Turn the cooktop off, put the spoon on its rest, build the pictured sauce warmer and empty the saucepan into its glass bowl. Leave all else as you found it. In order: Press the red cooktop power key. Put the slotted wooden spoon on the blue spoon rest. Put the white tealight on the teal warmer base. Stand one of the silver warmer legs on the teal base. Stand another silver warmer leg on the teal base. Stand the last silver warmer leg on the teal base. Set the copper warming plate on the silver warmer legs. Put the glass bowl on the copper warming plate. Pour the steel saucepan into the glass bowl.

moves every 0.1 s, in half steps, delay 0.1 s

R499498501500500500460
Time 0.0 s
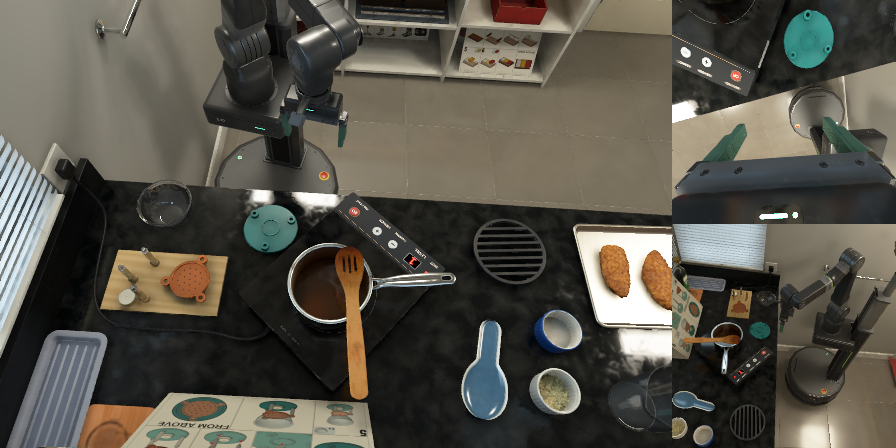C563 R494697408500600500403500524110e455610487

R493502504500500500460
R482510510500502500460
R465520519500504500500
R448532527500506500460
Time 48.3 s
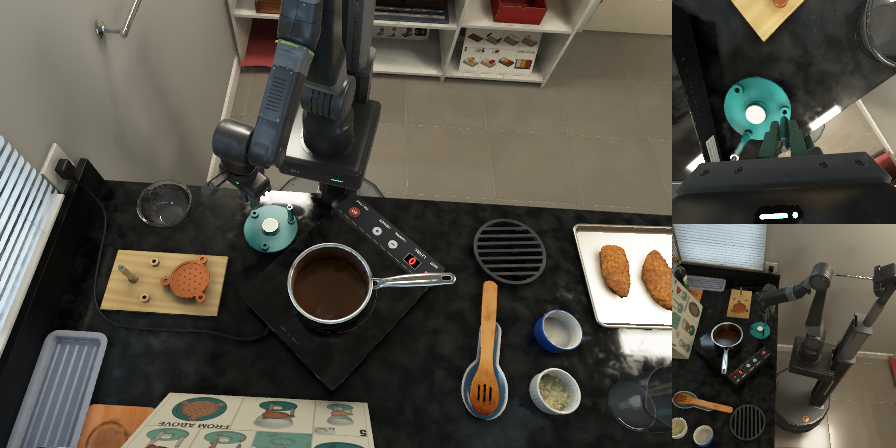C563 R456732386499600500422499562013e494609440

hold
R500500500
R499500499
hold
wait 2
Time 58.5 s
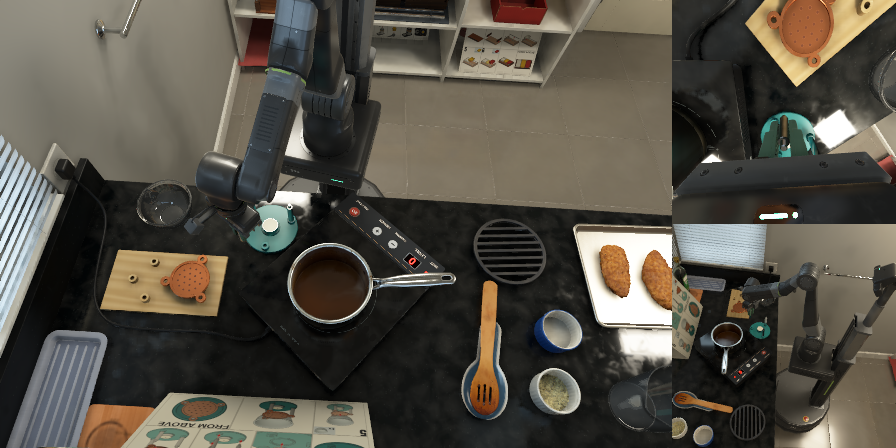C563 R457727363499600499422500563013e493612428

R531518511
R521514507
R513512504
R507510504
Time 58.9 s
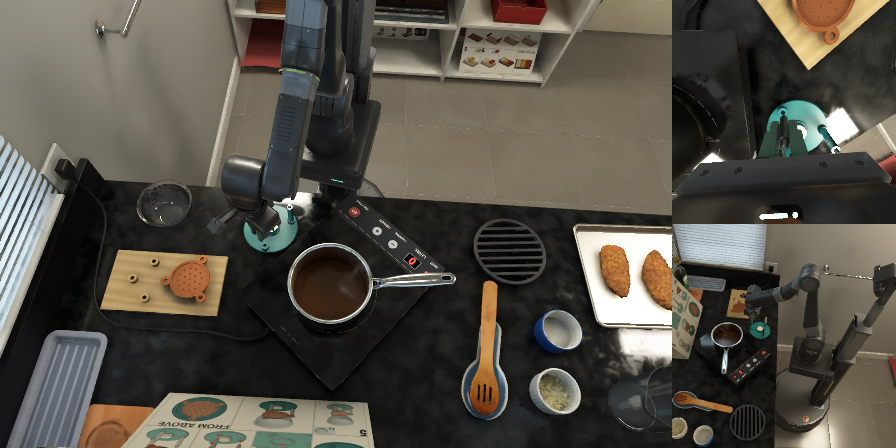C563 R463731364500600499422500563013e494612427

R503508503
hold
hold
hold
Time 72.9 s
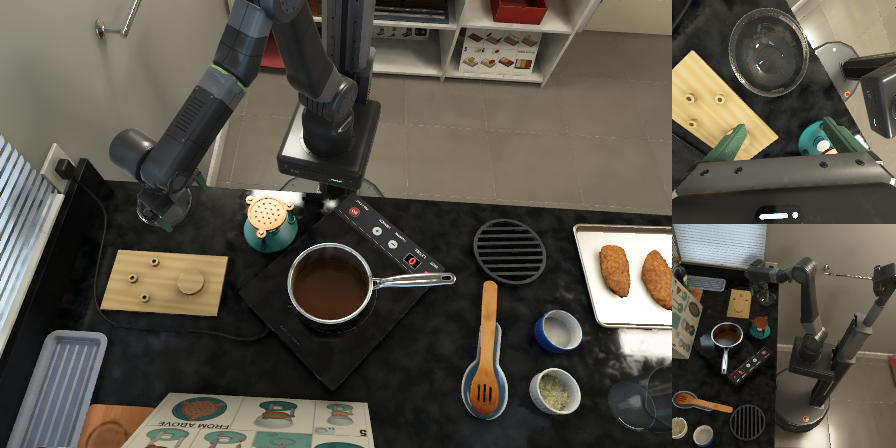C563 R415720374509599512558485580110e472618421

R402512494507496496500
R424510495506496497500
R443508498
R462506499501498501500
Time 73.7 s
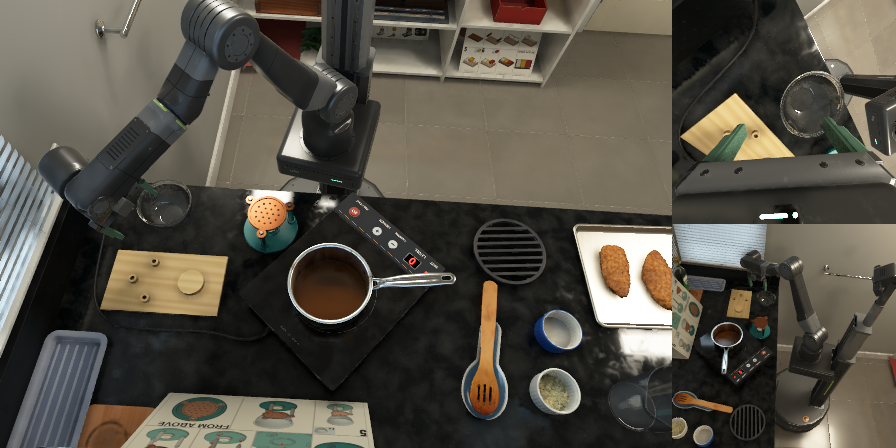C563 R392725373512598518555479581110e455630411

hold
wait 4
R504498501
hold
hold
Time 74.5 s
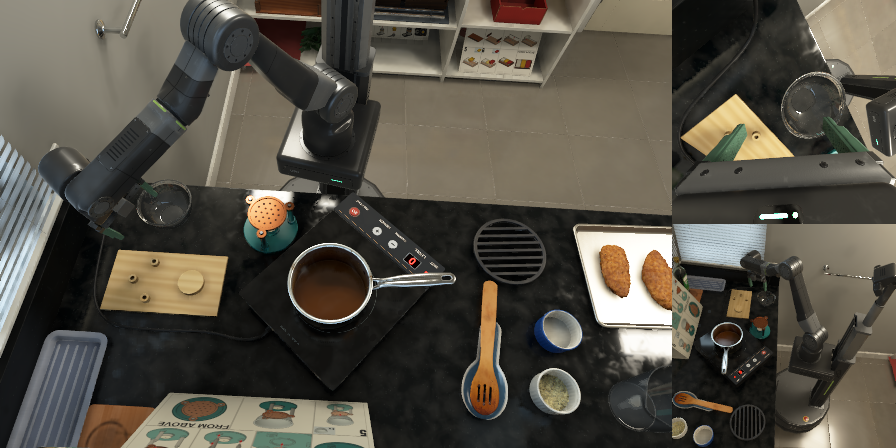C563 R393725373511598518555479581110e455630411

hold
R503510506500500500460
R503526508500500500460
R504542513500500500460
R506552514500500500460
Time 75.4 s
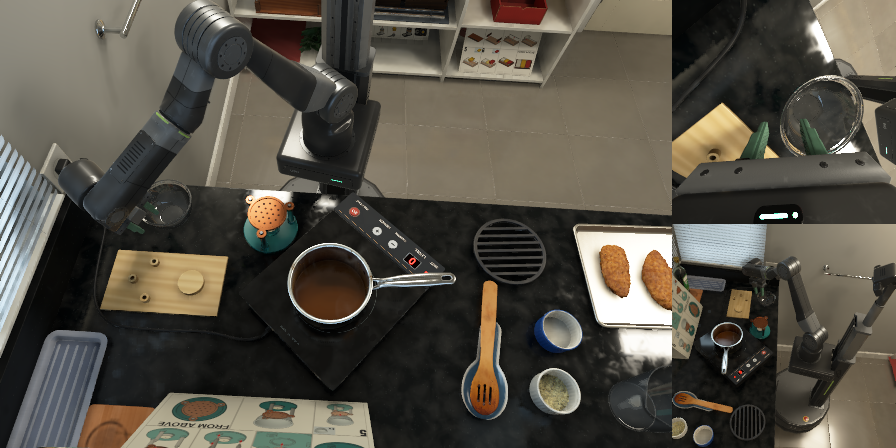C563 R393740376512598518555478581036e452633409

R504512504
R503508503
hold
hold
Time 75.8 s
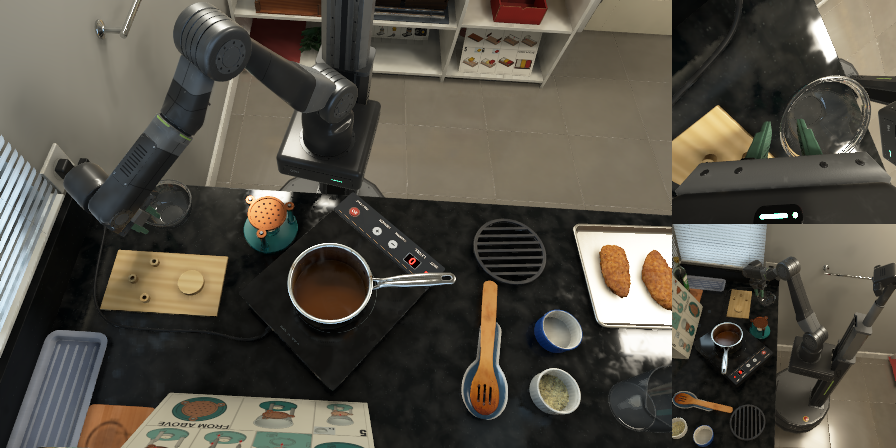C563 R394742377512598518555479581036e452633409

hold
R501498499499500501464
R500500497
hold
R503496500
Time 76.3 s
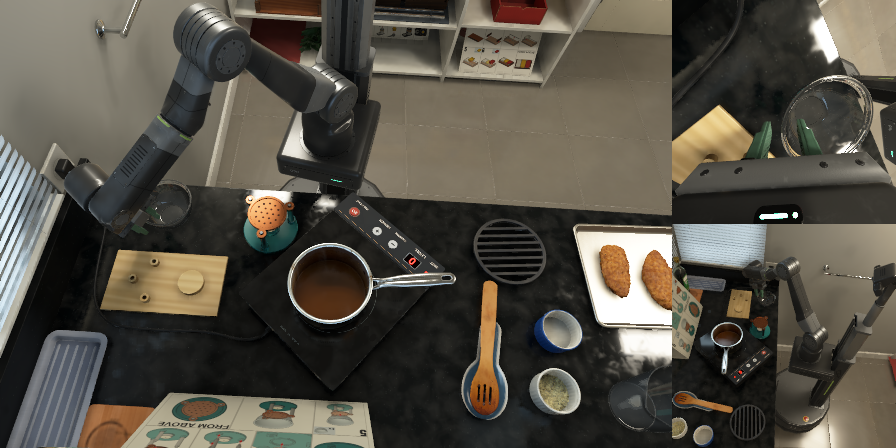C563 R394742376511598517555479581036e452634408

R501484501
R504468501
R511444500
R524426498
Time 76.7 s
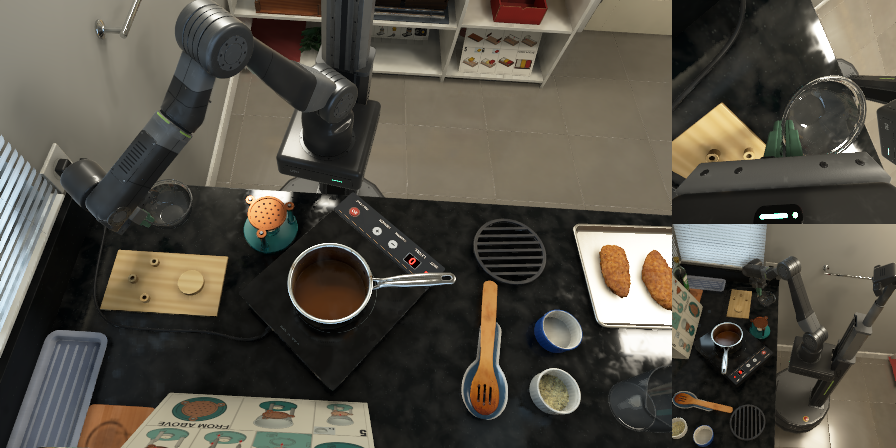C563 R394736376511598517555479581003e454631410

R552426495
R582436491
R603448486
R612456486
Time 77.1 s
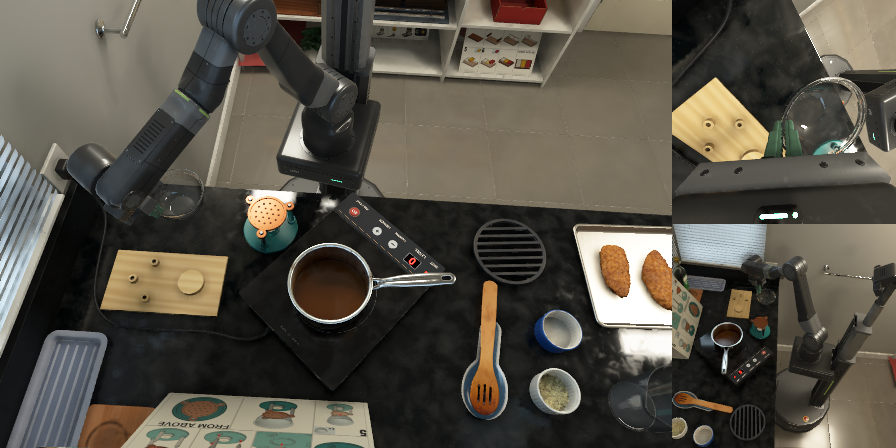C563 R410722373511598517555480581003e467622416

R617460486500500497500
R617462486
R614462486
R609464486
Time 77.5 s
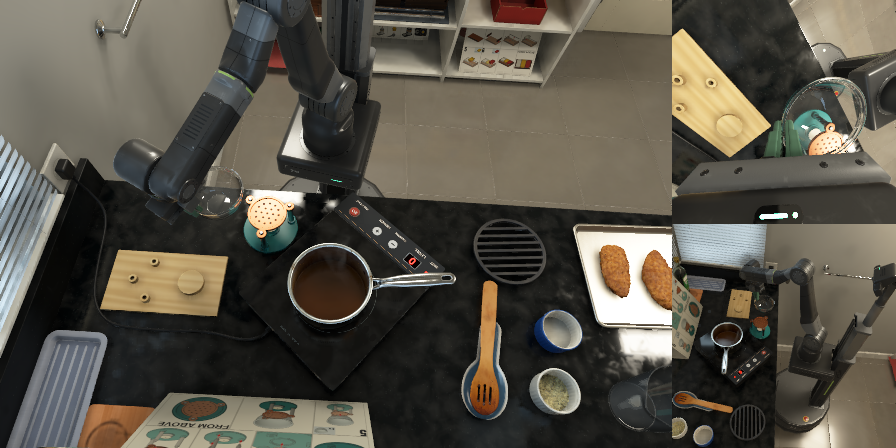C563 R435714370511598517555480581003e482615424

R595470489
R579476491
R561482492
R544488495
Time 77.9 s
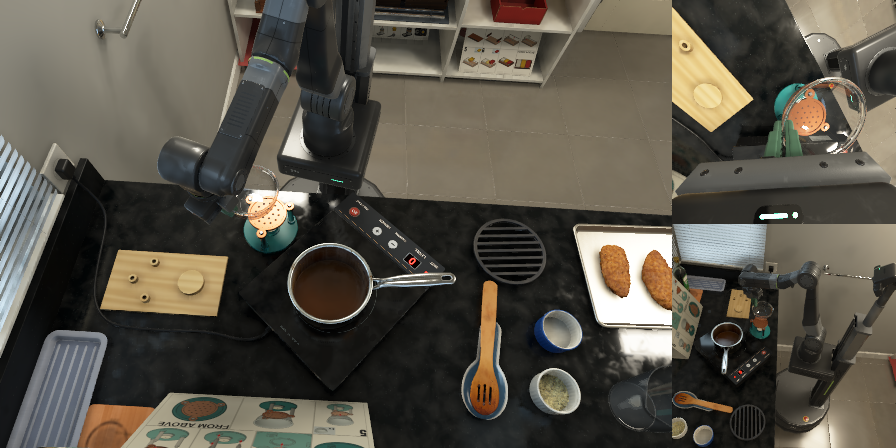C563 R453709367511598517555480581003e490612429

R531494497
R524498498500500500500
R514502500
R508504500
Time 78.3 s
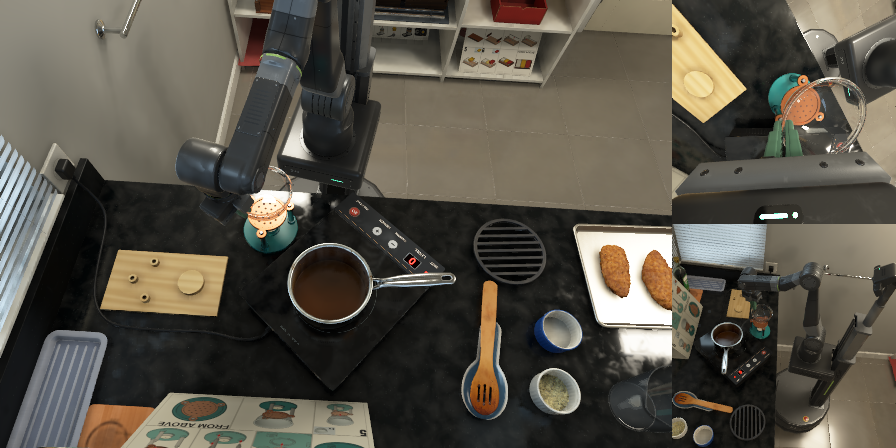C563 R458708366511598517555480581003e492611430

hold
R501500501501500499500
R500498503
hold
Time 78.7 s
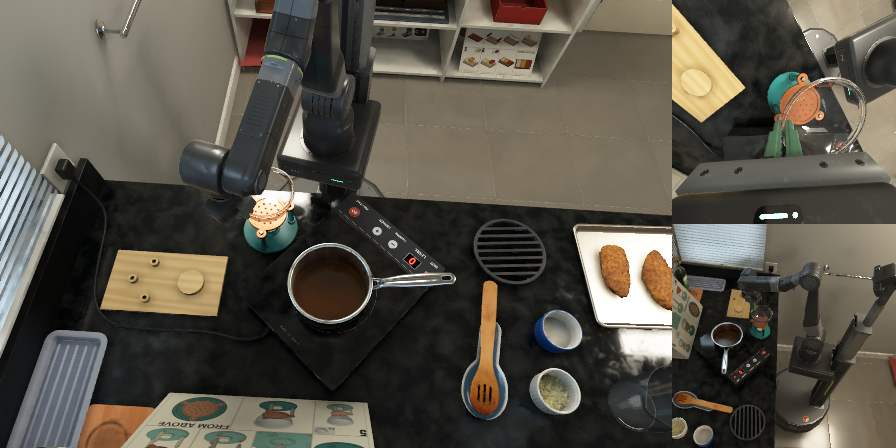C563 R458709366512598517555479581003e492611429

hold
hold
hold
R500498503
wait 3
R501510507
R503524511
R503532508
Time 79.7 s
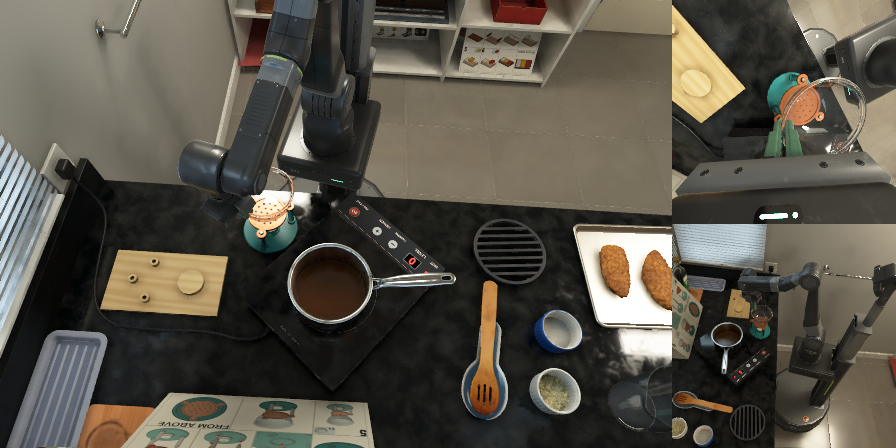C563 R458711367511598517555480581003e492612429

R501532504
R501528504
R500520503
R500518503
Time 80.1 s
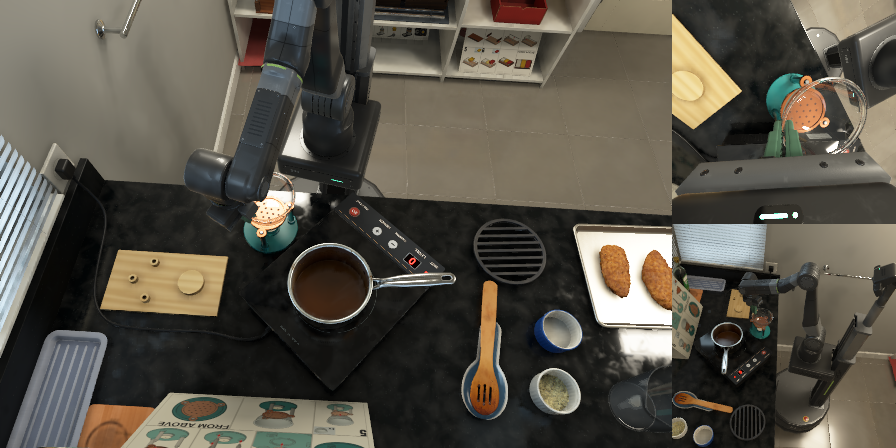C563 R458717368512598518554478581003e491613426

R501518504
hold
hold
R503506503
R503496503
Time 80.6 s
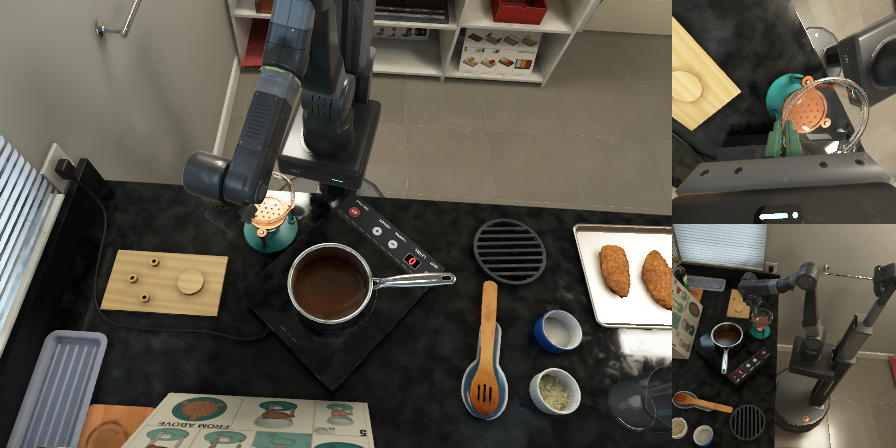C563 R458717368513598518554478581003e490613426

R500492497499500501500
R496492493
R496498493
R499506499
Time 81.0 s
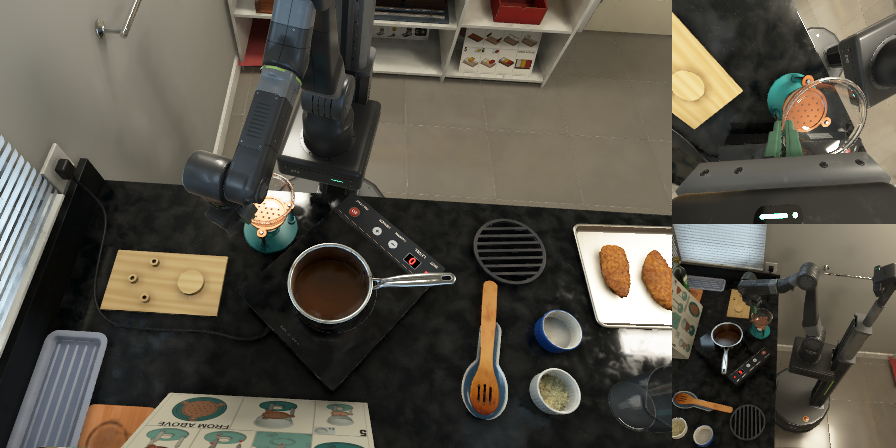C563 R458717366512598517555479581003e490613426

hold
hold
R501498501
hold
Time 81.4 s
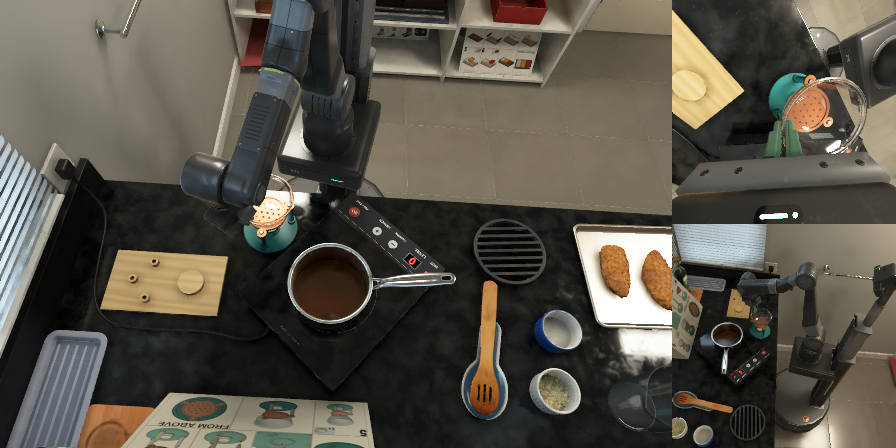C563 R457717366512598517555479581003e490613425

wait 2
R500500503500500500540
R500500503500500500540
R501500501500500500540
R501500501500500500540
R501500501500500500540
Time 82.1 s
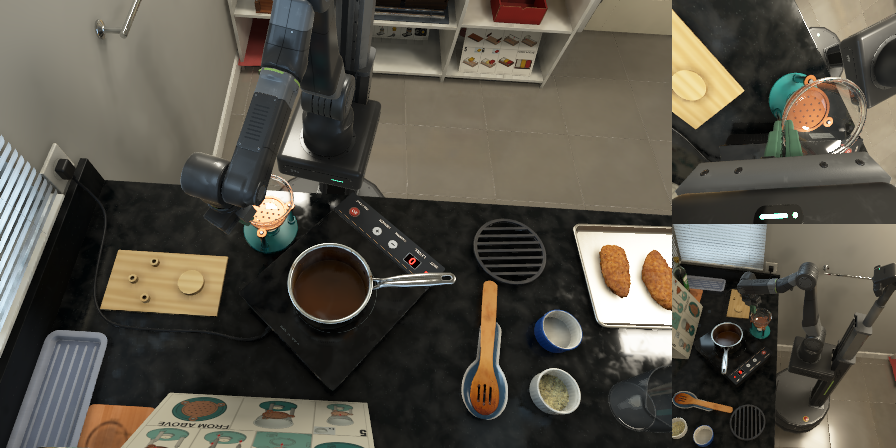C563 R457717366512598517555479581022e490613425

R500498503500500500528
hold
hold
hold
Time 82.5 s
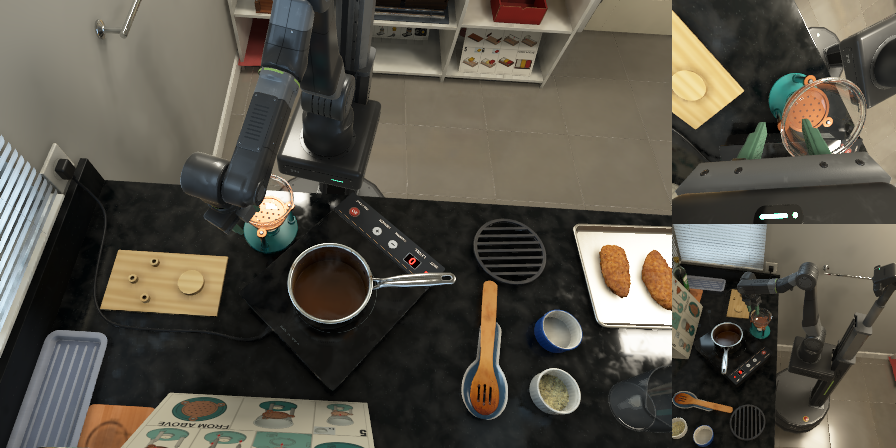C563 R457717366512598517555479581050e490613426

R499488499
R499474496
R496450493
R494426489499500501500
R503428486490498502500
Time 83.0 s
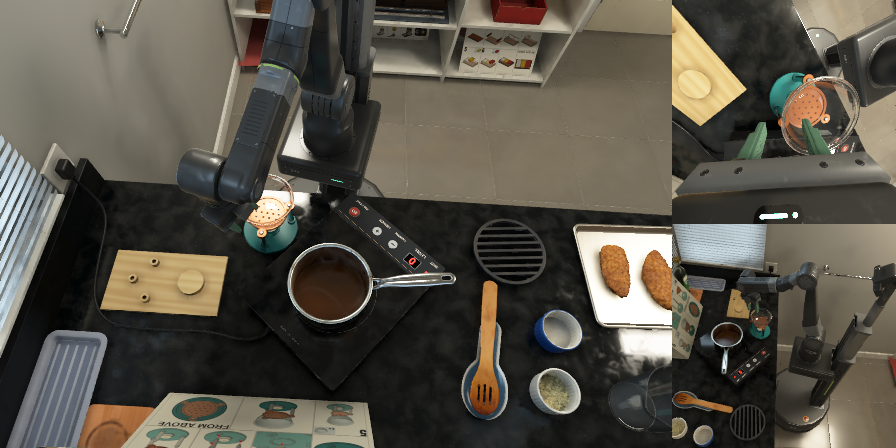C563 R456709365512598517555479581050e491612428

R517444483480494500500
R535466481466492500500
R549486481453490499500
R563496481445488499500
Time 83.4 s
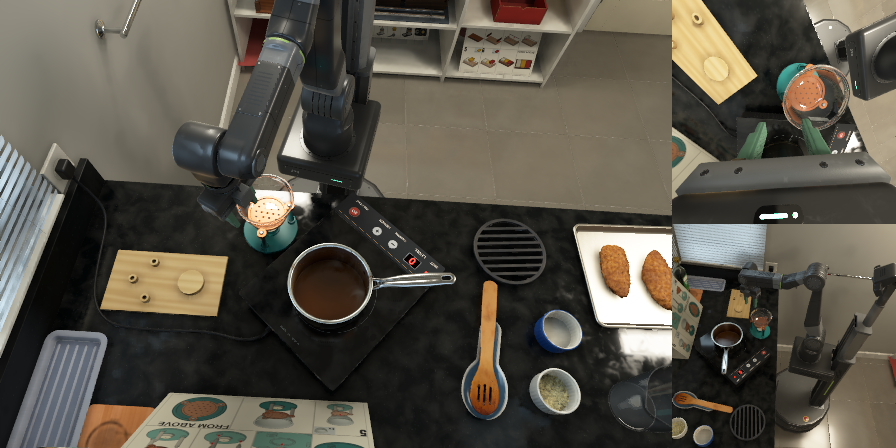C563 R462699360511599498551496586050e496608441

R575496478438488501500
R582494476435488501500
R582492476435490501500
R580492478439490502500
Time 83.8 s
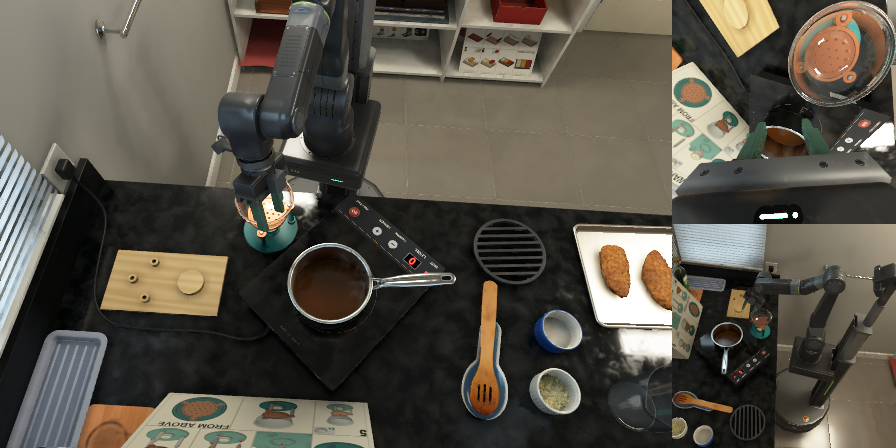C563 R478698355512589455543536583050e502607462

R580492478443492501500
R582492479446492501500
R580492481451494502500
R580492484453496505500
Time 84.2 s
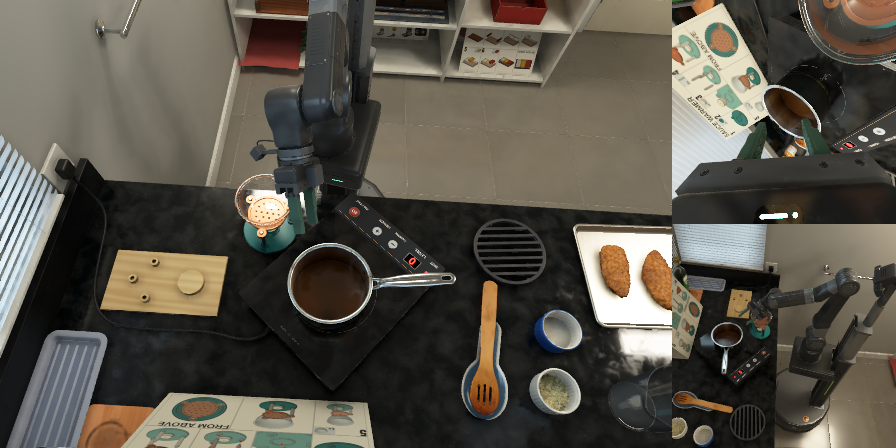C563 R495696350514563424537568563050e501608471

R582492485456496505500
R583492486459496505500
R582492485462500507500
R580492486463502509500
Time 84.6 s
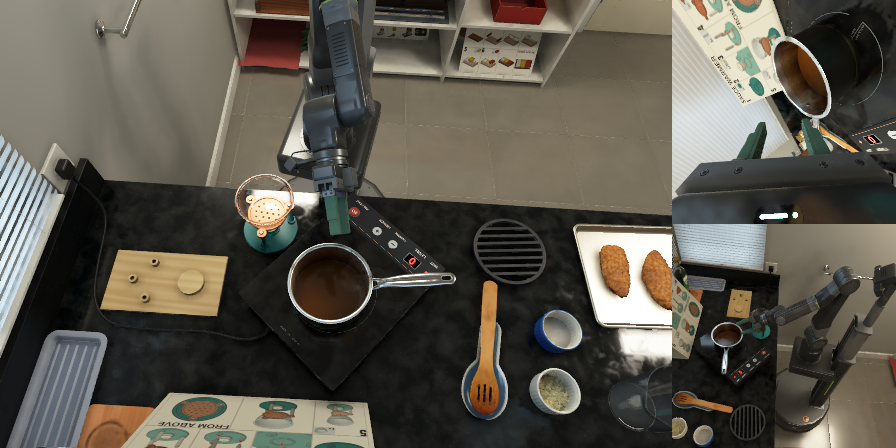C563 R512694346514536408532586539050e499607465

R578494489465504510500
R569494489468506510500
R559494491473508510500
R545496494480506509500
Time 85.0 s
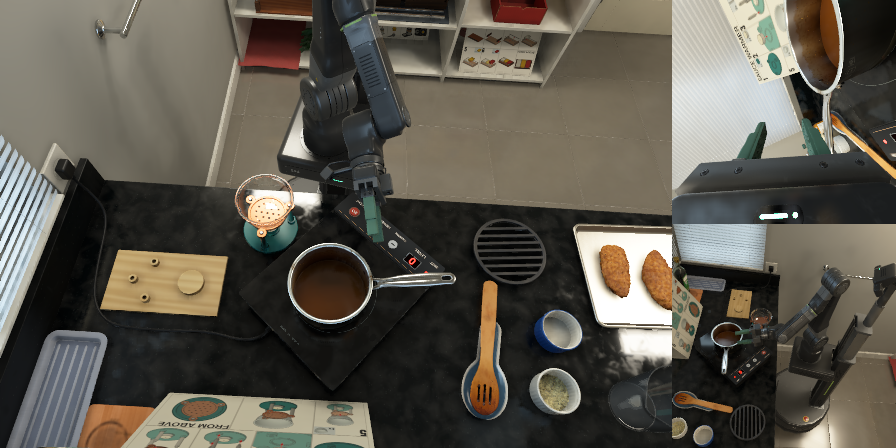C563 R528693344507513401526595515050e508607450

R532496495485506507500
R521496496487506504500
R514498497492504503500
R510498498494502503500
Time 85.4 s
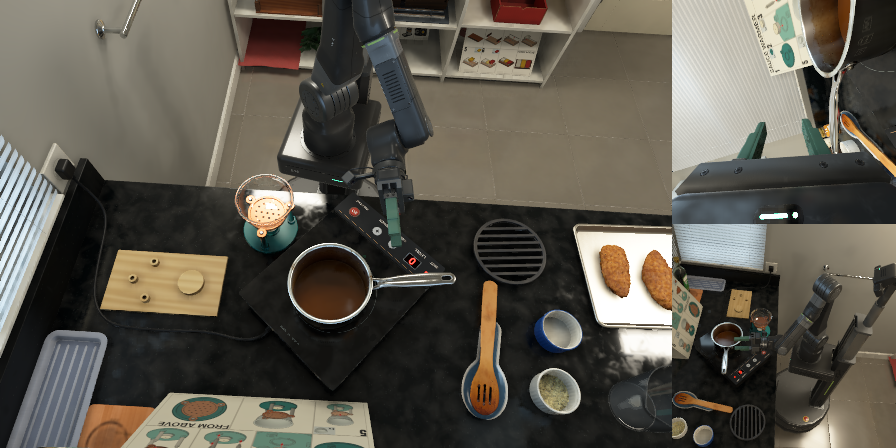C563 R535692342502503400522598503050e515609443

R506498500496502501500
hold
R500500500
hold
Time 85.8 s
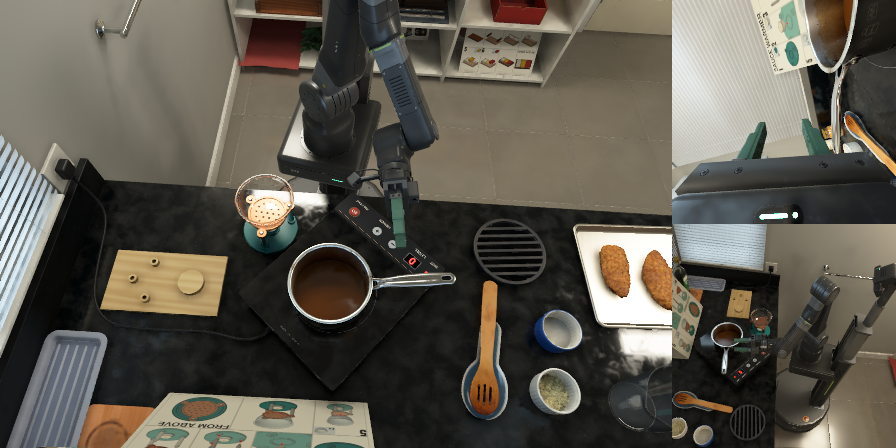C563 R537692342501500400521598501050e516609441

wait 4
R497500500
hold
R497500500
hold
hold
R499514501
R497532500
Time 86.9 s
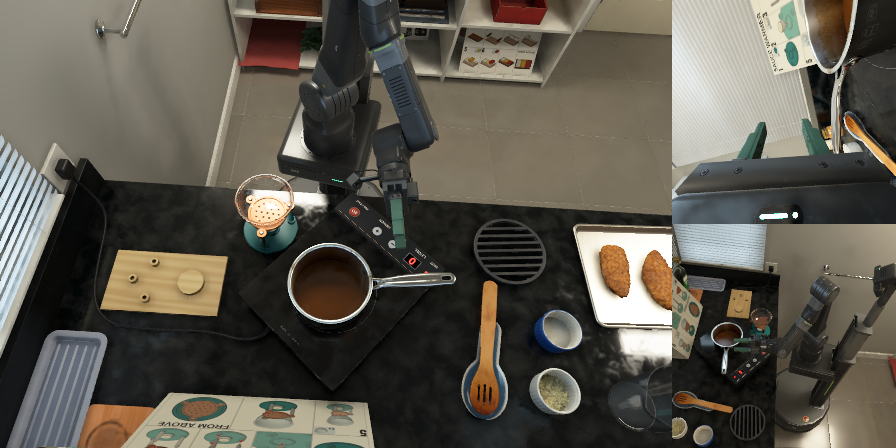C563 R536694342501501400521598501050e517610440

R499556499497500500500
R499574496
R498582487
R497576475
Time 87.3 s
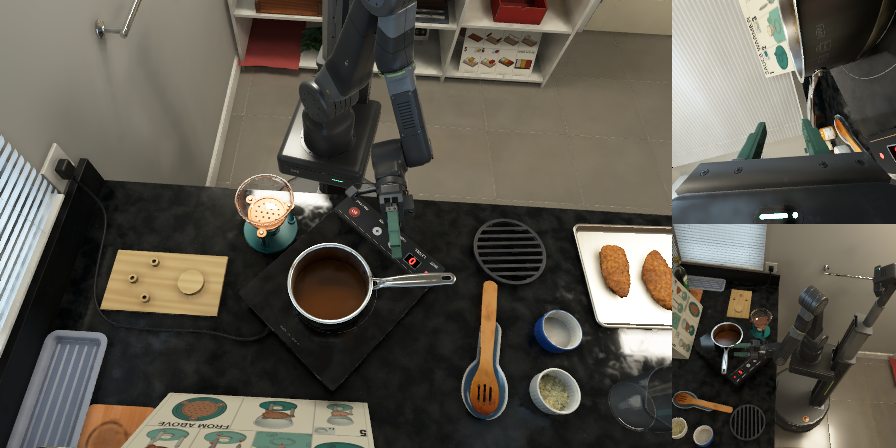C563 R536708341501500400521598500050e532618423

R498554459
R499528446
R498510448
R497500458
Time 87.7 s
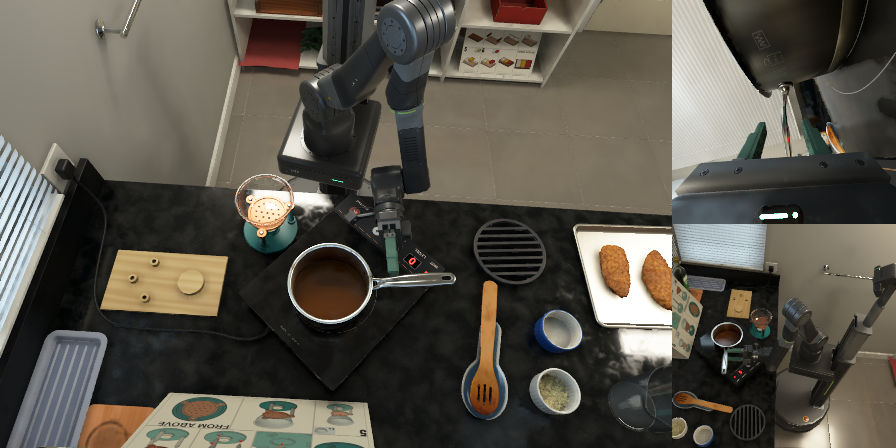C563 R536717330501499400521598499050e536626410

R498498470
R498498479
R500498486
R498498490
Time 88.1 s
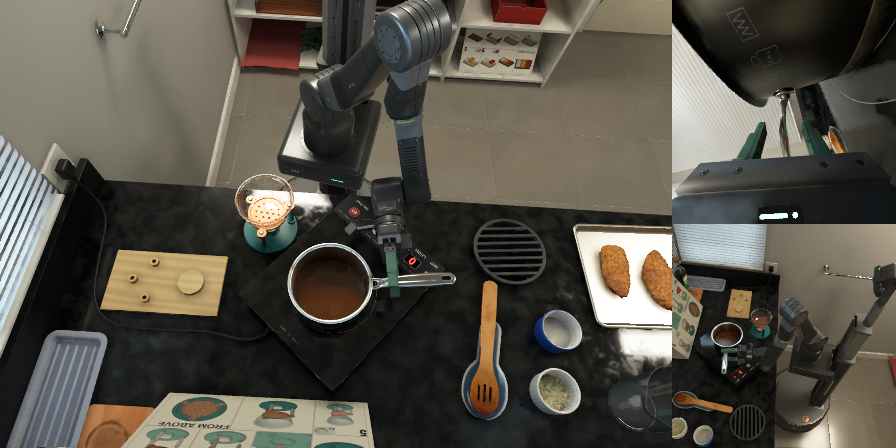C563 R536716324501499400521598500050e535626407

hold
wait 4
R500496503
hold
R497498503
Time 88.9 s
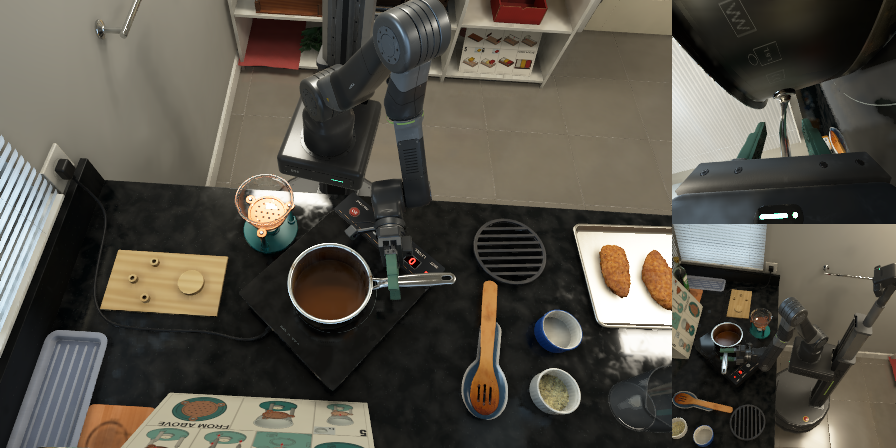C563 R536716324501499400521598500050e535626408

hold
hold
R499498501500500500460
R499498501500500500460
R499498501500500500460
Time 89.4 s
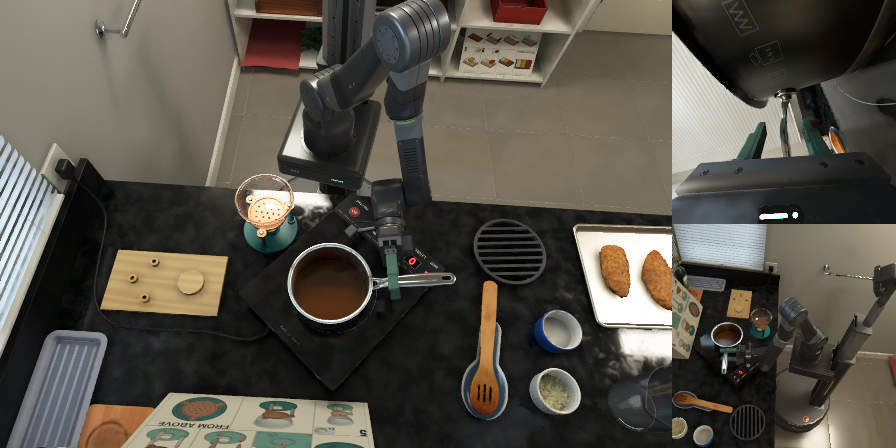C563 R536716324501500400520598500050e535626408

hold
R499498501500500500471
hold
hold
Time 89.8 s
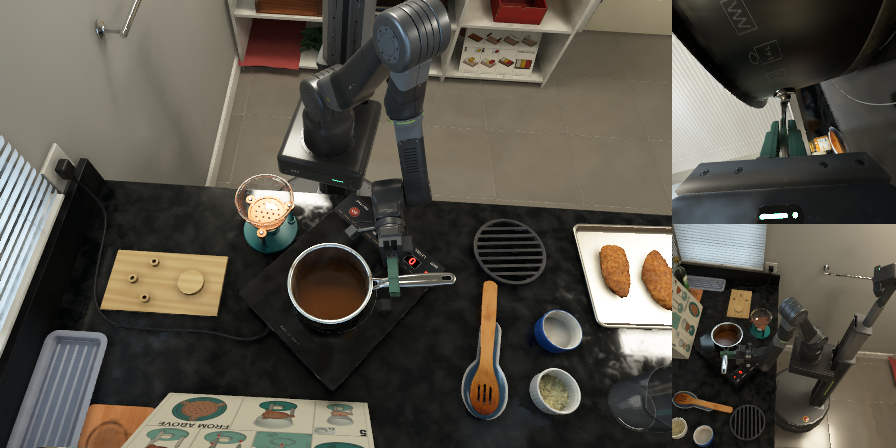C563 R536716323501500400520598500011e535626408

hold
hold
hold
hold
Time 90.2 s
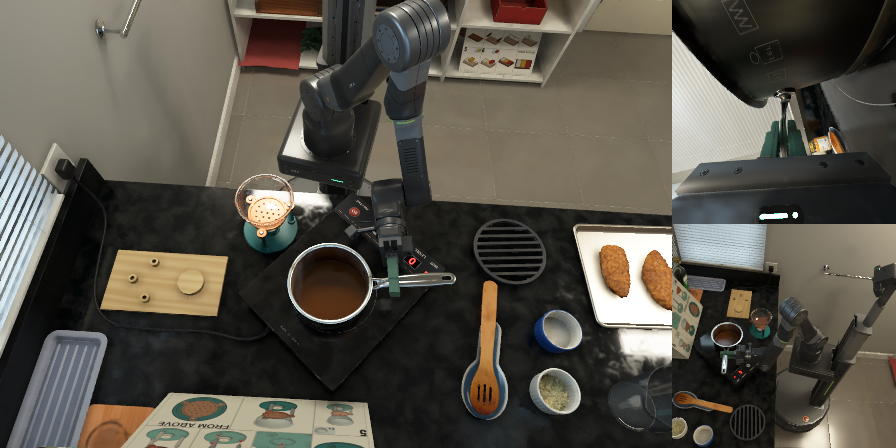C563 R536716323501500400520598500010e535626408

R497496503500500506500
R497494503502500516500
R497490503500500531500
R499488501499498541500
R499486501498498548500
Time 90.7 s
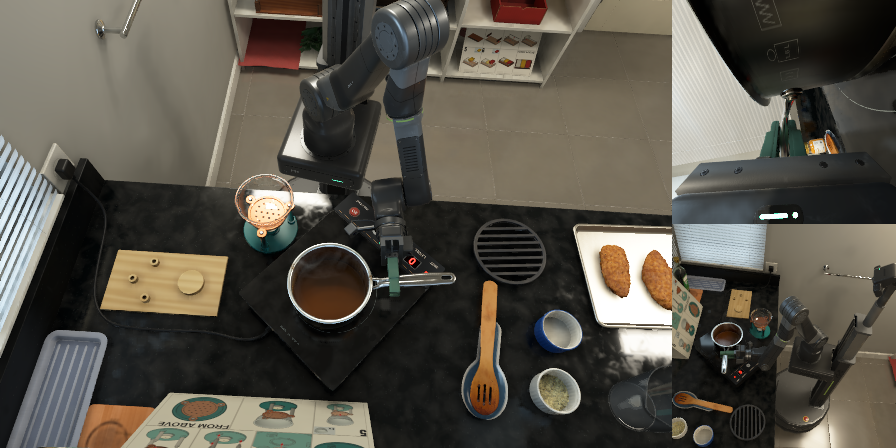C563 R536716323501501400506600501012e534625409

R499484504498500545500
R499480504498500537500
R500470503499500527500
R501448501499500518500
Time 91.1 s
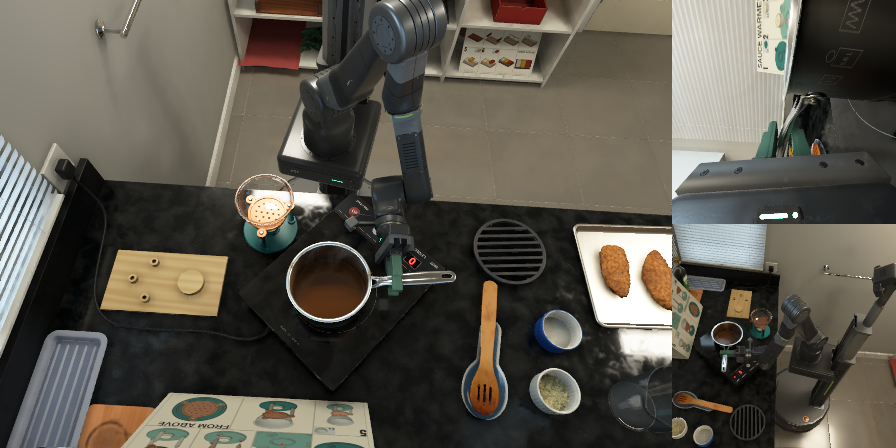C563 R536713323501501400480598500018e532622412

R500428503499500513500
R486412500500508508500
R466406498499520507500
R438414495497534506500
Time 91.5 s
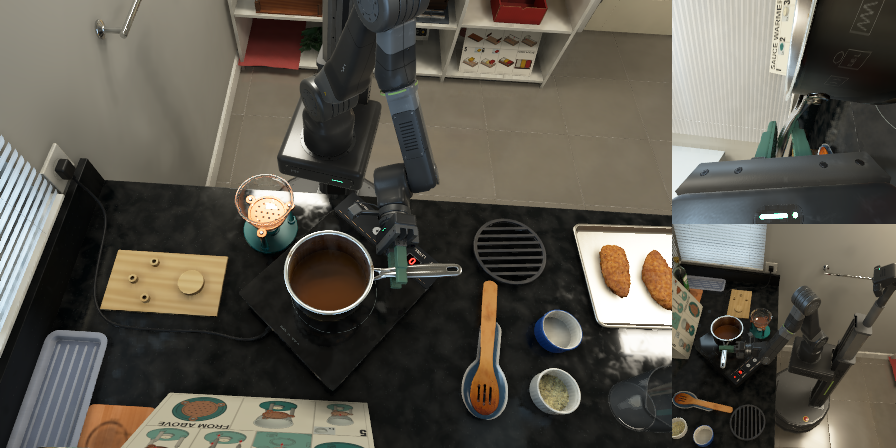C563 R534697323495501400477597502019e521614428

R414428494499546504500
R399438491497552503500
R395442493496554501500
R392446496497556500500
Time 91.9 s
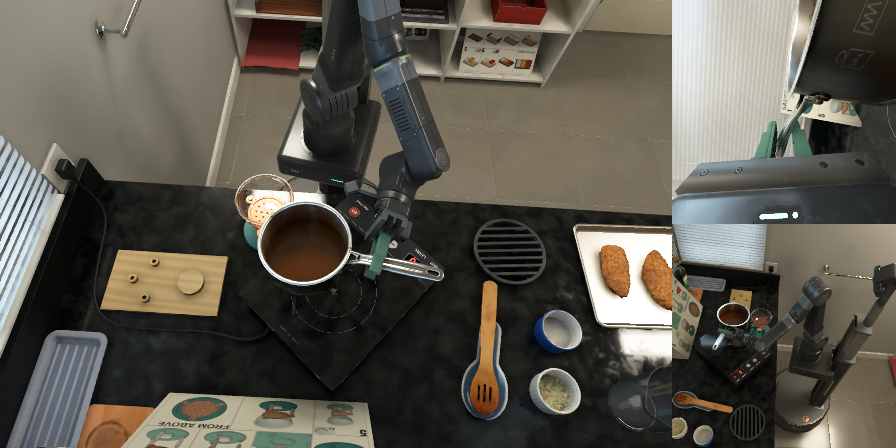C563 R516683322460500408481598509019e515611433

R391448497496558499500
R390452498491558497500
R390456498490560496500
R391456500487560496500
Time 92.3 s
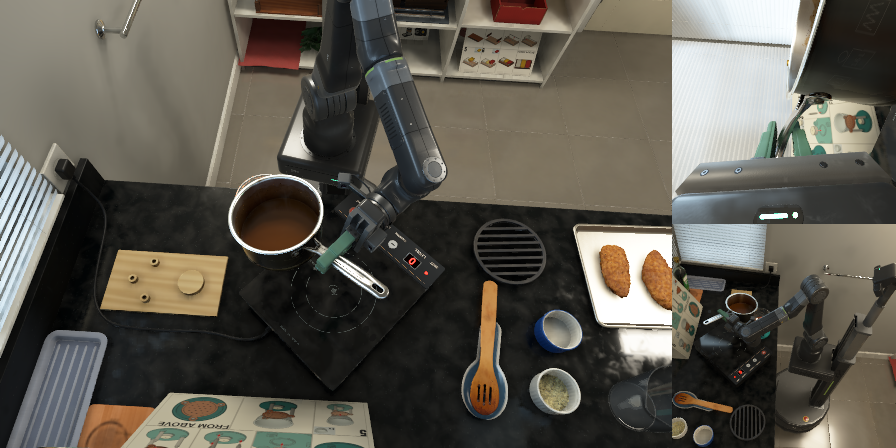C563 R492672321424500435493599509020e513612427

R394460503484560496500
R397462505479558496500
R404464510475554497500
R421464515466544498500
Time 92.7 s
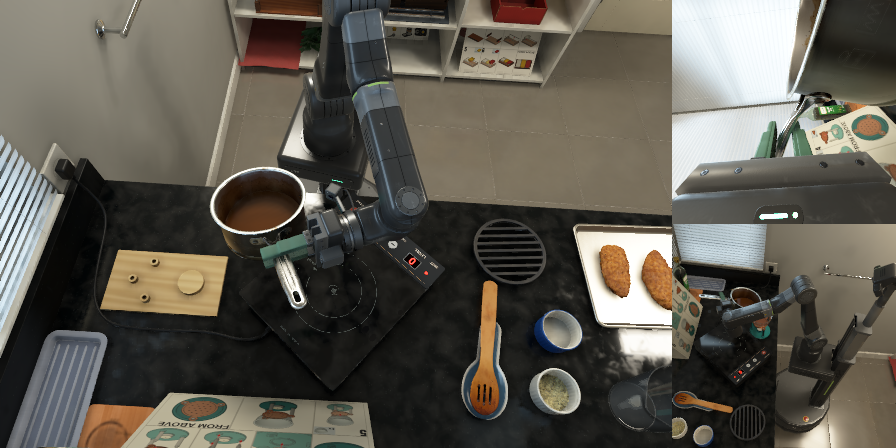C563 R470664322403500476502600493020e510617415

R441466523455534498500
R464470532446520498500
R483476534445508499500
R496478535448502499500
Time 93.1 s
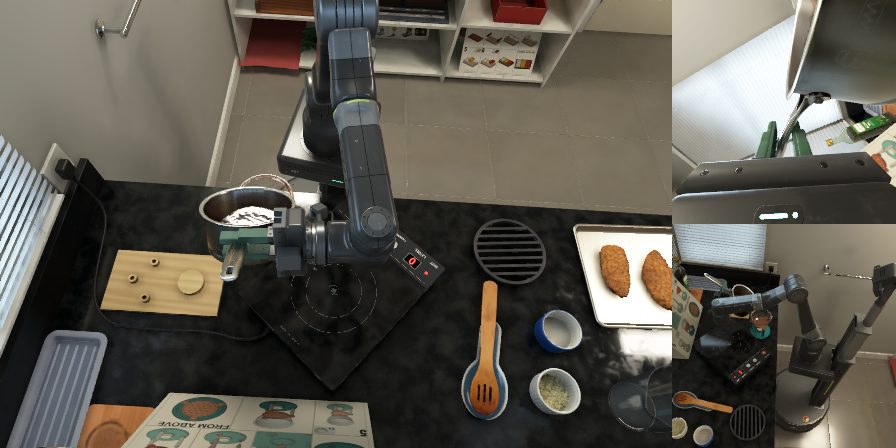C563 R458658327400499498500589454019e507617414

R500480531453500499500
R499484524462500499500
R499488518472500500500
R500492514482500499500
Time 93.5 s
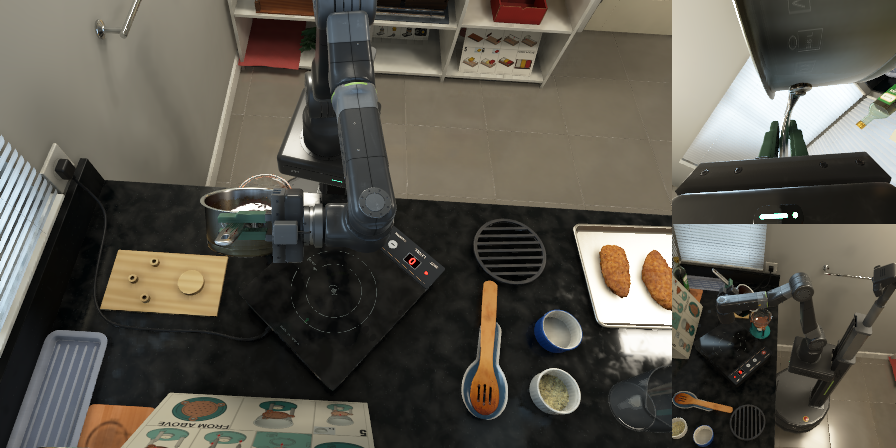C563 R458655332400499498500567426011e506615418

R500492511490500499500
hold
R499496504503500500500
R500496503504500499500
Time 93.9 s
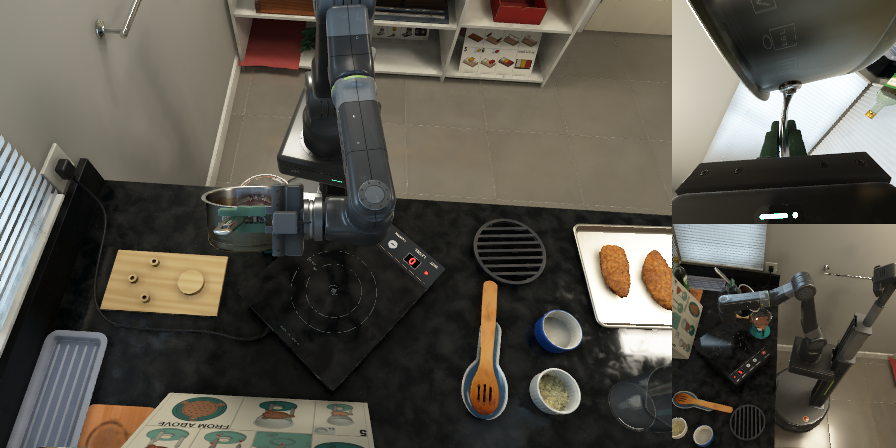C563 R458655334400499498501560420010e506614420

hold
hold
hold
R500494508501500499500
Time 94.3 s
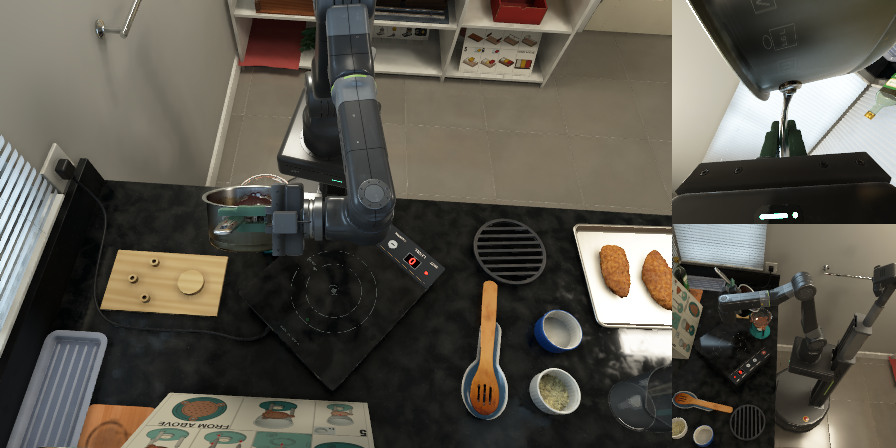C563 R458655334400500498501560420010e506614420

R502492513
R502490516497500500500
R502492516494502500500
R500492517493502499500
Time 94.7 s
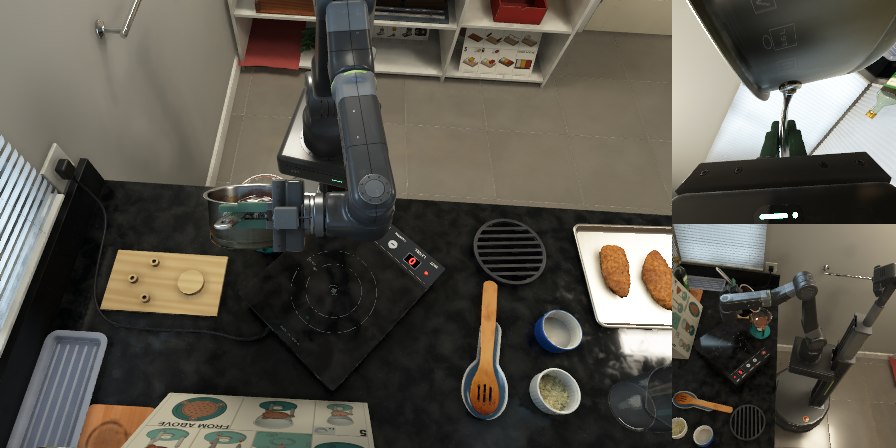C563 R459654336400500499501557418010e506614422

R499492518493500499500
R497490520494500500500
R499492518494500500500
R500492517492500500500
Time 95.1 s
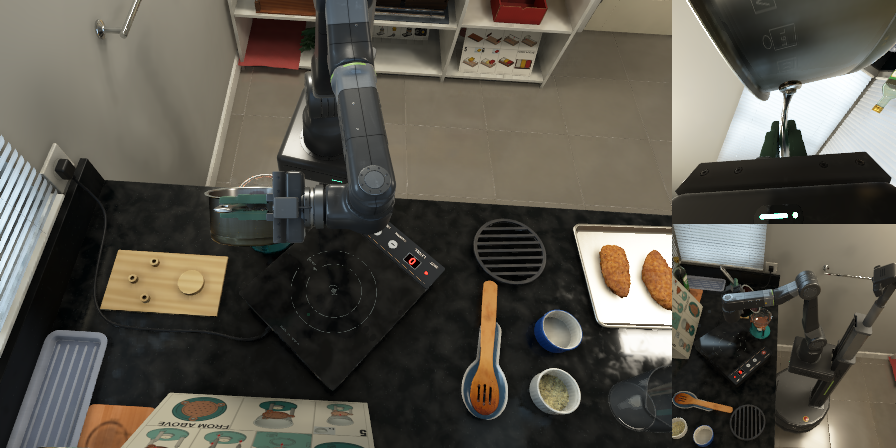C563 R459653339400501499501552414010e506612425

R500492517492500500500
R500494520493502499500
R499494521493502499500
R499494521492500500500
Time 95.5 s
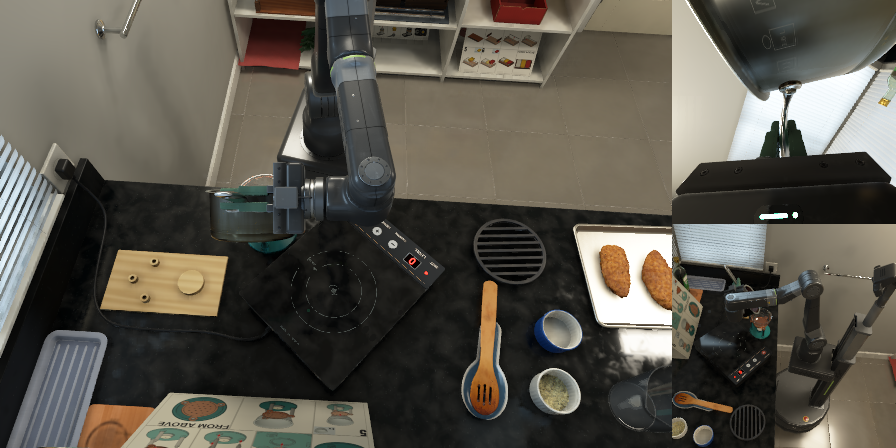C563 R459653342400501499501545410010e505611429

R499494521489500500500
R499492521487500499500
R499492521486500500500
R499490524487500502500
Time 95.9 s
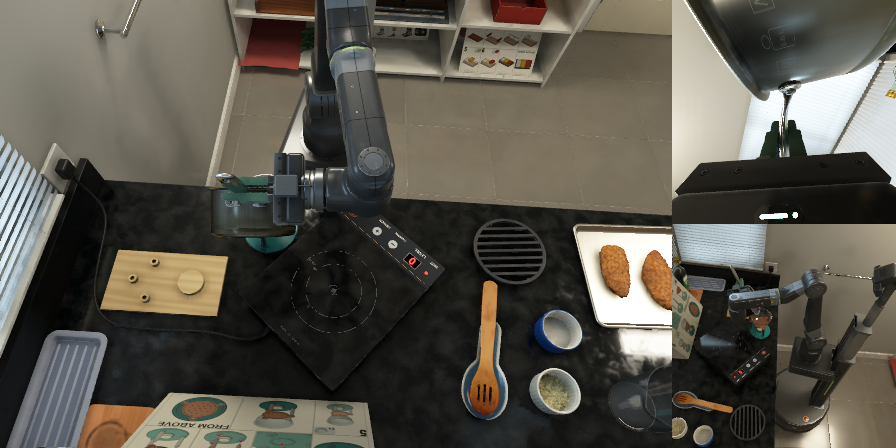C563 R459652346400501499502535406010e505610433

R499490524489502500500
R499492524487502499500
R499492524484500499500
R500490525483500500500
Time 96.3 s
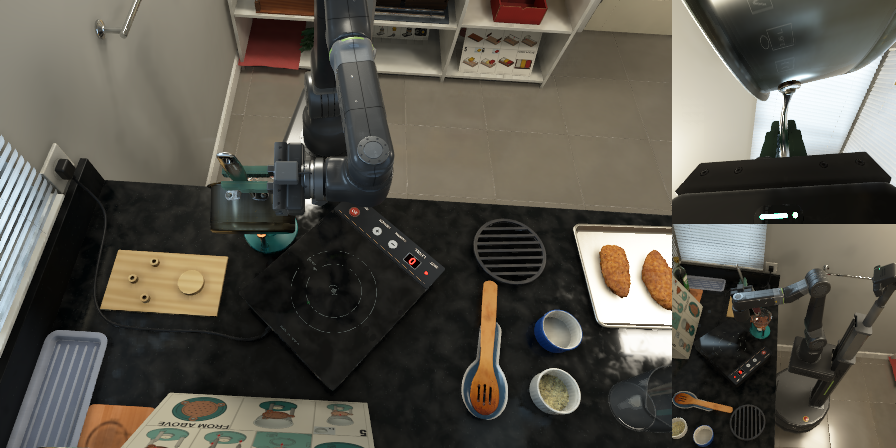C563 R458651351400501499501525403010e505609437

R499492527483500500500
R499494527483500500500
R499492530483500500500
R500492531482500499500
